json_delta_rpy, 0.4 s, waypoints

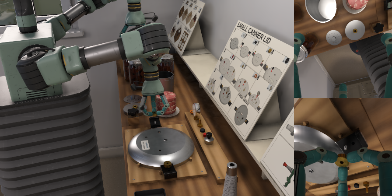R 449 -106 68, -2 -19 -98, 96 26 -7, 20, tips 0 -19 132, 15 7 132, -15 8 131. L 459 162 298, 0 0 -100, 0 -100 0, 142, tips 0 82 147, 71 -41 147, -71 -41 147. Base. Camera 129 -1177 673, 24 87 -43, 96 -29 -5

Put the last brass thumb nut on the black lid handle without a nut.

{"right": {"position": {"x": 0.4, "y": -1.2, "z": -2.8}, "rotation": {"roll": 0.0, "pitch": 0.1, "yaw": 0.6}, "grip": 0.03, "thumb": {"thumb_x": 0.0, "thumb_y": 2.9, "thumb_z": -1.2}, "index": {"index_x": -5.6, "index_y": -1.7, "index_z": -3.2}, "middle": {"middle_x": 3.9, "middle_y": -2.9, "middle_z": -2.7}}, "left": {"position": {"x": 0.0, "y": -0.1, "z": 0.0}}, "base": {"forward": -0.1, "left": 0.4, "turn_left": 0.0}}
